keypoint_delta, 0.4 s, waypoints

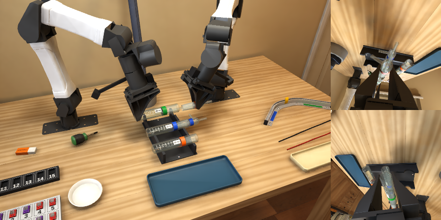R -99 510 668, 30 94 -16, -34 26 91, 30. L 105 515 738, -48 86 -19, 37 0 -93, 25. Camera 617, -1 59 81, 100 1 0

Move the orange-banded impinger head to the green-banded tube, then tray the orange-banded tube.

R500500500496503509503498491 L488498500497502510505502492
